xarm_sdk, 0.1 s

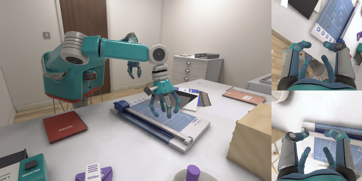R 665 -397 123, 23 -11 -97, -28 94 -18, 56, tips 0 -35 123, 35 0 123, 0 35 123, -34 0 123. L 446 25 150, 29 -47 -84, 69 -51 52, 46, tips 0 31 123, 28 0 124, 0 -28 124, -28 0 123. Camera 656 -878 376, -21 92 -34, 97 23 1
right.set_servo_cartesian([665.2, -397.1, 122.5, -169.5, 10.9, -161.5])
right.set_gripper_position(378)
right.move_thumb(0.0, -34.7, 122.9)
right.move_index(34.6, 0.0, 122.9)
right.move_middle(0.0, 34.8, 122.9)
right.move_ring(-34.3, 0.0, 123.3)
left.set_servo_cartesian([445.9, 24.9, 150.0, 148.1, 10.2, 47.4])
left.set_gripper_position(308)
left.move_thumb(0.0, 31.2, 123.5)
left.move_index(27.9, 0.0, 123.5)
left.move_middle(0.0, -27.9, 123.5)
left.move_ring(-27.6, 0.0, 123.5)

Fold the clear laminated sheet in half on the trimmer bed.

right.set_servo_cartesian([657.6, -354.6, 117.7, -173.1, 7.3, -162.6])
right.set_gripper_position(377)
right.move_thumb(0.0, -34.8, 123.0)
right.move_index(34.2, 0.0, 122.9)
right.move_middle(0.0, 34.0, 123.0)
left.set_servo_cartesian([446.2, 28.6, 133.1, 144.3, 13.5, 54.1])
left.set_gripper_position(215)
left.move_thumb(0.0, 27.2, 123.5)
left.move_index(26.9, 0.0, 123.5)
left.move_middle(0.0, -26.9, 123.5)
left.move_ring(-26.6, 0.0, 123.5)
